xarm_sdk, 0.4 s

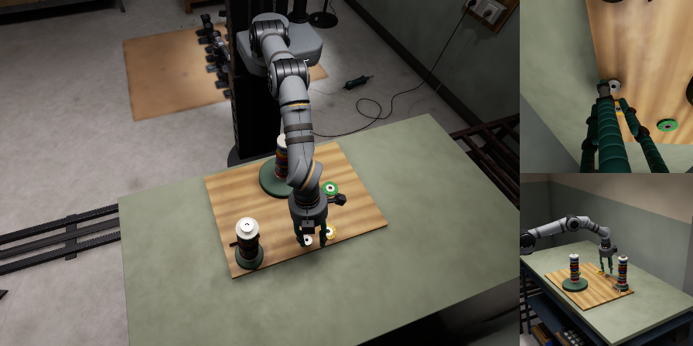R 753 -111 69, 20 14 -97, -79 -56 -25, 52. Base. Camera 1012 -372 914, -53 19 -83, 33 94 0
arm.set_servo_cartesian([752.9, -110.7, 69.1, -165.8, 0.0, -54.8])
arm.set_gripper_position(344)
base.move(0.0, 0.0, 0.0)

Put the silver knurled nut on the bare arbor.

arm.set_servo_cartesian([752.2, -111.0, 36.7, -165.8, -0.1, -55.3])
arm.set_gripper_position(225)
